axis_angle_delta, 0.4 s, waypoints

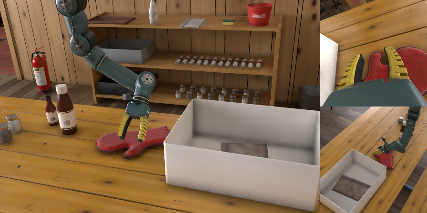R 257 -182 71, -1 -76 -65, -100 1 0, 58. Base. Camera 767 -1202 748, -32 84 -44, 94 33 -6

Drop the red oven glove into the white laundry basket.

position: -0.2 -2.4 -3.1; rotation: 0.00 -0.01 -1.00 5.6; gripper: 5.7
base: 0.0 0.0 0.0
